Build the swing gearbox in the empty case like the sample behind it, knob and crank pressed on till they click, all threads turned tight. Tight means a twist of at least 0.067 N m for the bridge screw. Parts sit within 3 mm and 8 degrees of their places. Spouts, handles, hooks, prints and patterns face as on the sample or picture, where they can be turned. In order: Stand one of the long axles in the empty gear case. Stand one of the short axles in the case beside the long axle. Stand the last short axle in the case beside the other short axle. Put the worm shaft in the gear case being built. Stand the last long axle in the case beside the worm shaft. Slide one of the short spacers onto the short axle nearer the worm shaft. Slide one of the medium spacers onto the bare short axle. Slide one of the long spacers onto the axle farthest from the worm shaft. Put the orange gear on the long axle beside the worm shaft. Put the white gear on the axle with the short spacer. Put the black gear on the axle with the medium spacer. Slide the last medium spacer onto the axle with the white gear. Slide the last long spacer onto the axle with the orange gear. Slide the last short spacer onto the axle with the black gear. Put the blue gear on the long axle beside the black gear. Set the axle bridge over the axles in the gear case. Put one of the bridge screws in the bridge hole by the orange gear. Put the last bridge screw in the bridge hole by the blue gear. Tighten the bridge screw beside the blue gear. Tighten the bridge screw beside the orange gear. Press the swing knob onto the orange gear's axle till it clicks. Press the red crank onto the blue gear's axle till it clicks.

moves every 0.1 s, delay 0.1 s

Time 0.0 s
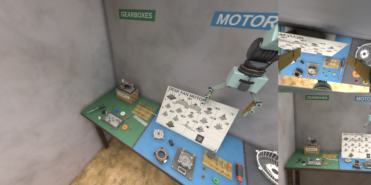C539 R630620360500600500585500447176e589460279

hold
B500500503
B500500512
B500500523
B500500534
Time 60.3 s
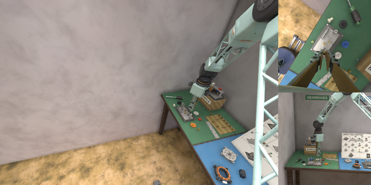C539 R613666403500600500578500563010e590494327

R500525501
R500523501
R499519501
R499514500
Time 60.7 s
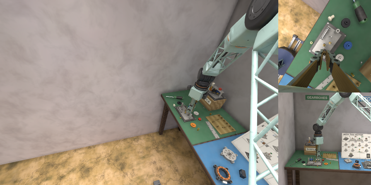C539 R613675404500600500578500563010e591500332

R500507500
hold
hold
hold
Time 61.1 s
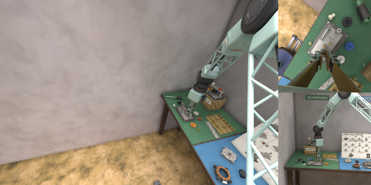C539 R612679404500600500578500563010e591502333

hold
hold
hold
hold
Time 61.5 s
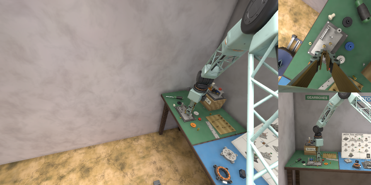C539 R612679404500600500578500563010e591502333

R500501500500500500510
R500501500500500500506
hold
hold
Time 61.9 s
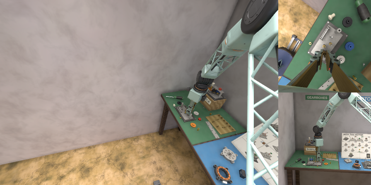C539 R612679404500600500578500563015e591502333

R500499500
R499487501
R499473502500501500508
R498462497
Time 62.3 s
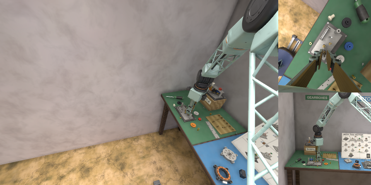C539 R612676404500600500578500563016e591501332

R498461490
R501480475
R505506462
R507527457
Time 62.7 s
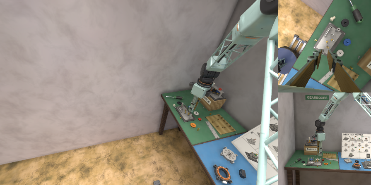C539 R612664396500600501578499562024e589491323

R507534460
R506533470499501500500
R504529481
R501517491
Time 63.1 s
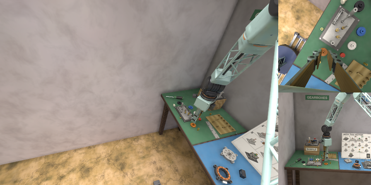C539 R615678381500600501579499561024e594492322

R500506498
hold
hold
R500507500
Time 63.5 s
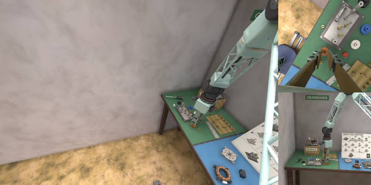C539 R615681380500600500579500561024e596494324

R500514500
R500516500
R500511499
hold
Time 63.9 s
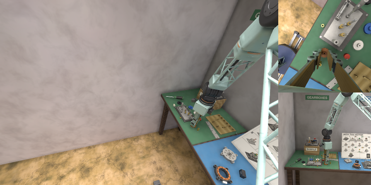C539 R615686380500600500579500561024e596497327

R500501500
hold
R500500500500500500483
hold
hold
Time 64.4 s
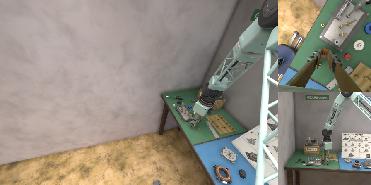C539 R615687380500600500579500561022e597498328

hold
hold
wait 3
R494487500500502500500
R488473501500505500500
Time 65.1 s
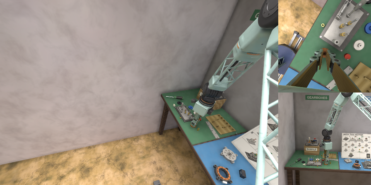C539 R615687380500600500579500561012e597498328

R480464506500508500500
R475465516499510500500
R477467529499510500500
R483472539499510501500
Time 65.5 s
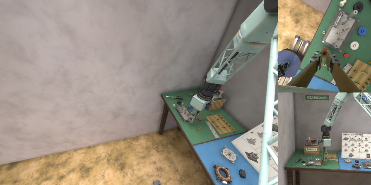C539 R607673383501600501585499552012e588489322

R491479545500510501500
R497484549501511501500
R502489552501511501500
R505496550501510500500
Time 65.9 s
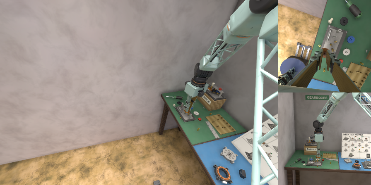C539 R602662401500600499593500537012e583491325

R505507539502508500500
R505514525503505500500
R504516512503503500500
R502513504
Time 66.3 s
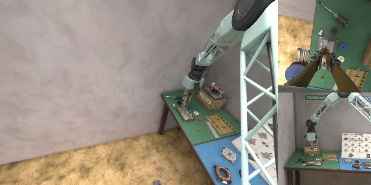C539 R604664418500600498597501526012e584501334

R500508500
hold
hold
R501500500
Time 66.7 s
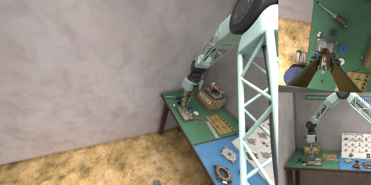C539 R604668419500600500597500525012e585503335

hold
hold
hold
R500510500
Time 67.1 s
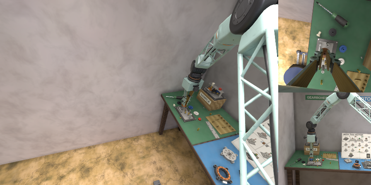C539 R604668419500600500597500525012e585503335

R500519500
R500525501
R500523500
R500520500
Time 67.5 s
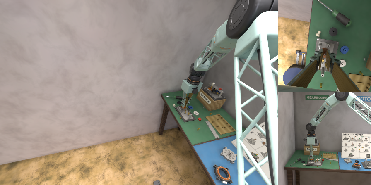C539 R604674419499600499597501525012e585507338

R500514500
R500506500
hold
hold
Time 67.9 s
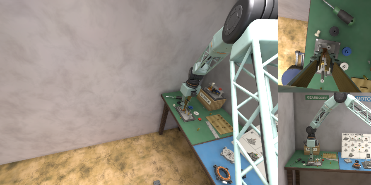C539 R604681419500600500597500525012e586510341

R500501500500500500510
R500501500500500500506
hold
hold
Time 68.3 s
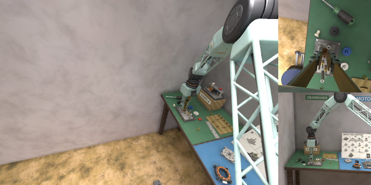C539 R604681419500600500597500525019e586510341

R500498499
R500488500
R500475500
R503464499
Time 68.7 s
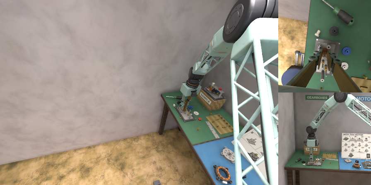C539 R604679419500600500597500525019e586509340

R509463497500500500505
R523477494
R536495490
R542510488
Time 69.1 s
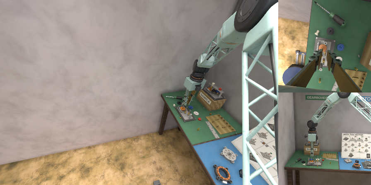C539 R610665418500600501597500525019e587501333

R541517488499501500500
R539524489
R535528490
R523526493
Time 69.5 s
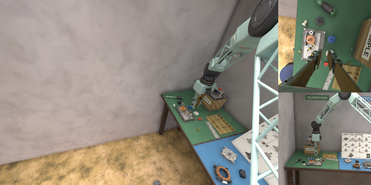C539 R627672413499600500597501524024e599505333

R511522496
R502513499
R500504499
hold
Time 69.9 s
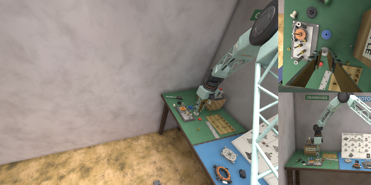C539 R634681411499600500597501524024e604511335

hold
R499507501
R499514501
R500515500
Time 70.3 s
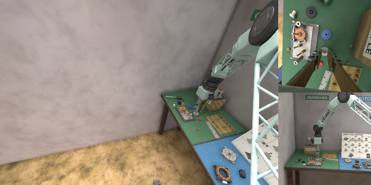C539 R634682411500600500597500524024e604511336

R500510500
R500505500
hold
hold
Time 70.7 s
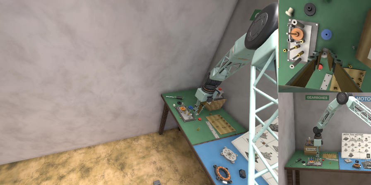C539 R634687411500600500597500524024e605514338

R500500500501500500484
hold
hold
hold
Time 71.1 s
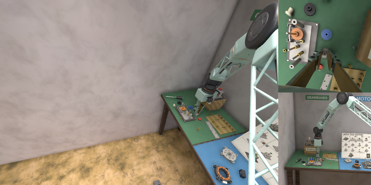C539 R634687411500600500597500524015e605514338

hold
hold
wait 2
R497487501
R492473501500501500500
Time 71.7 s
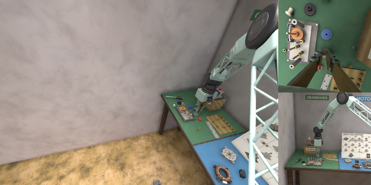C539 R634687410500600500597500524012e605514337

R481463503499502500500
R470463505499502500500
R461466506499502500500
R459471507499503500500
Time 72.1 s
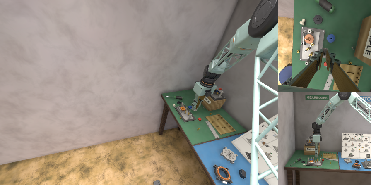C539 R624671412501600501598499522012e598505333

R465488506
R475504505499501501500
R487513503500501502500
R496513501
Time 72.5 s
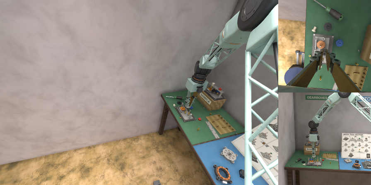C539 R610667415501600500598499519012e588500332

R501507500
hold
hold
hold
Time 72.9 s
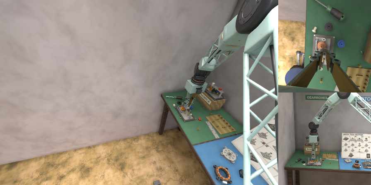C539 R610670415500600500598500518012e588502334

R500511500
R500521500
R500523500
R500515500
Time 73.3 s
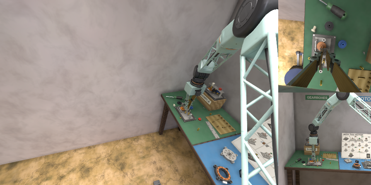C539 R610676415500600500598500518012e589505336

R500507500
hold
hold
R500501500500500500510
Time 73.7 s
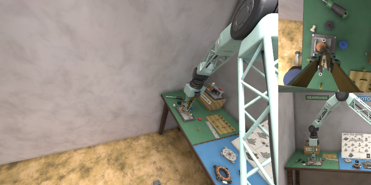C539 R610679415500600500598500518012e589507338

R500501500500500500506
hold
hold
R500493500
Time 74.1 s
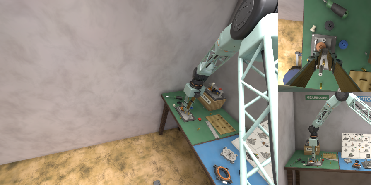C539 R610679415500600500598500518019e589507338

R500478500
R501467500
R503464503
R508476513499499500505
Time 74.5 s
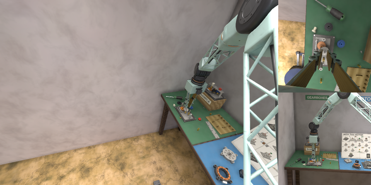C539 R610668415500600501598500518019e588502334

R516492529
R516509540499498500500
R507520545
R493525544501498500500
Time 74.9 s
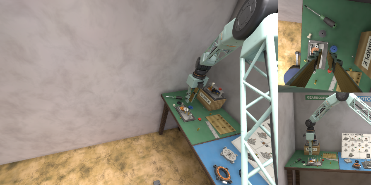C539 R616666428500600499598500521024e590507337

R481529539501498499500
R477528529502498499500
R478526519
R486518509503499499500
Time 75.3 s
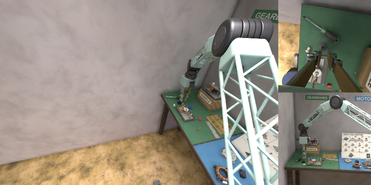C539 R608677443500600498597501523024e588524349

R493508504
hold
hold
hold
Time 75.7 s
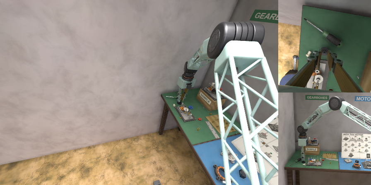C539 R606681444501600500597499524024e585527351

R500508500500500501500
R500514500
R500516500
R499511500
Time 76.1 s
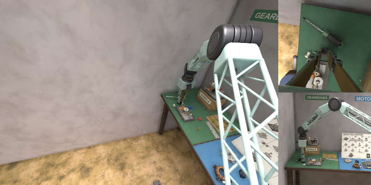C539 R606685444500600500597500524024e586528352

R500506500
hold
R500500500500500500490
R500500501500500500484
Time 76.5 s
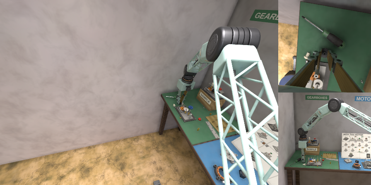C539 R606687444500600500597500524024e586530353

R500500500
hold
hold
hold
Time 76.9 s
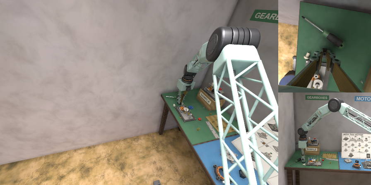C539 R606687444500600500597500524013e586530353

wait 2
R506487495
R513473489
R518465477500499500500
R520468467
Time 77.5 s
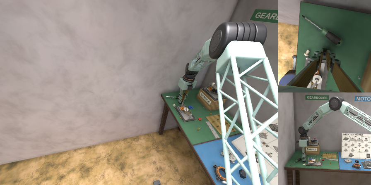C539 R608681442500600501597499524013e587525350

R515470458
R505472454
R493479452
R485486453497499500500
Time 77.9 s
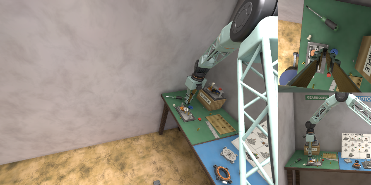C539 R614668425500600503597499525013e590506337

R483499464
R485510476
R491516489
R497514497
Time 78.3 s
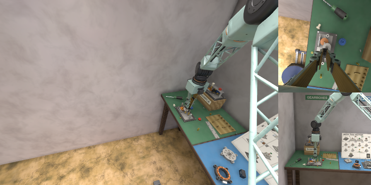C539 R608666409501600502597499525013e586496329

hold
R500503500
hold
hold
